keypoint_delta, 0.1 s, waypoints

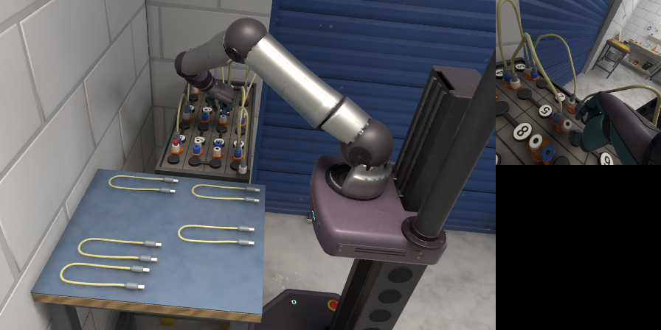R -28 715 1232, -2 96 27, 98 -3 18, 11, tips 15 28 124, 15 66 125, 6 43 71, -10 40 65, -21 39 59. Base. Camera 792, 5 61 79, 100 -9 0

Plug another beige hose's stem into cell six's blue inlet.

R472496408500504481507502491t500499500i500500500m500500502r500500501l500500500 B500500500
